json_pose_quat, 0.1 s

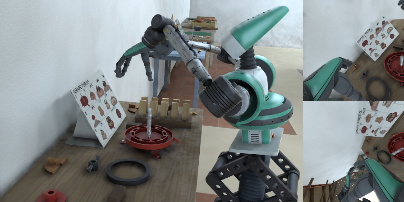R 463 43 482, -13 86 49, 52 48 -70, 96, tips 15 -12 123, 21 106 124, 4 106 125, -13 107 122, -28 104 102. L 402 349 394, 0 0 -100, -100 0 0, 96, tips 15 12 123, 21 -106 124, 4 -106 125, -13 -107 122, -28 -104 102. Base. Camera -142 1408 697, 39 -86 -32, -91 -42 4
{"right": {"position": [0.463, 0.043, 0.482], "rotation": [0.838, -0.467, -0.192, -0.206], "gripper": 0.096, "thumb": [0.015, -0.012, 0.123], "index": [0.021, 0.106, 0.124], "middle": [0.004, 0.106, 0.125], "ring": [-0.013, 0.107, 0.122], "little": [-0.028, 0.104, 0.102]}, "left": {"position": [0.402, 0.349, 0.394], "rotation": [0.000, 0.707, -0.707, 0.000], "gripper": 0.096, "thumb": [0.015, 0.012, 0.123], "index": [0.021, -0.106, 0.124], "middle": [0.004, -0.106, 0.125], "ring": [-0.013, -0.107, 0.122], "little": [-0.028, -0.104, 0.102]}, "base": [0.000, 0.000, 0.000]}

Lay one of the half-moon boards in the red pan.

{"right": {"position": [0.477, 0.042, 0.497], "rotation": [0.894, -0.411, -0.031, -0.174]}, "left": {"position": [0.403, 0.350, 0.394]}}
